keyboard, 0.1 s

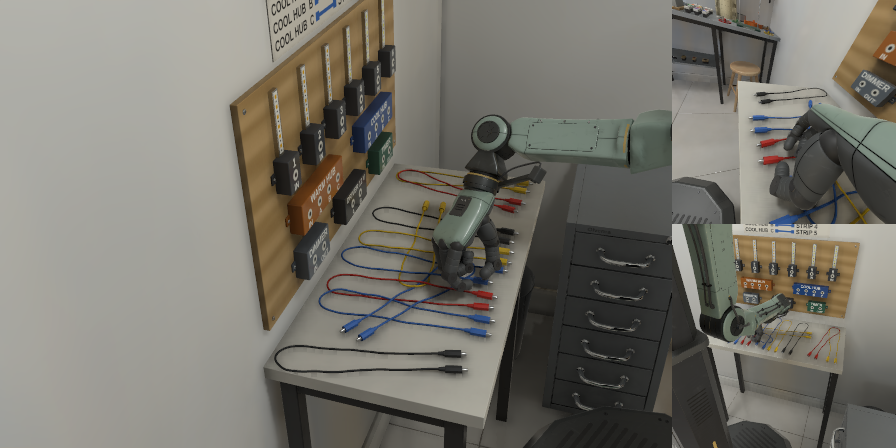R 202 760 990, 19 95 -25, -83 2 -56, 11, tips 22 35 128, 24 78 130, 8 53 89, -13 48 80. Base. Camera 780, -3 53 85, 100 6 0

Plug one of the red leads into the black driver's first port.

> d3 f6 s3 e1
